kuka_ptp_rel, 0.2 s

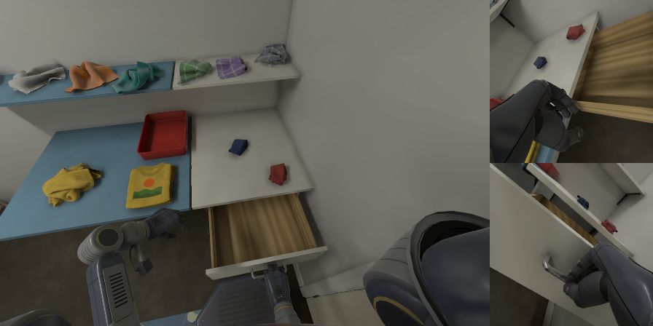R joints -23 -39 -23 72 -118 -51 136, 187 -119 668, 42 0 -91, 91 1 42, 0, tips 14 40 123, 16 54 125, 4 53 125, -12 57 121, -27 54 109. L joints 10 -12 10 113 42 -85 -67, 349 172 851, 6 -7 -100, -64 76 -9, 23, tips 15 -28 124, 21 -66 125, 4 -66 125, -12 -66 121, -28 -68 109. Torso joints 636. Base. Head -10 52. Camera 107 -23 1491, 61 -10 -79, -17 -98 -1

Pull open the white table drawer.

R: PTP_REL {A1 -0.05, A2 -0.31, A3 -0.48, A4 -0.28, A5 -0.13, A6 -0.73, A7 0.32}
R: SET_little({little_x -1.1, little_y -1.0, little_z 0.2})
L: GRIP(23.6)
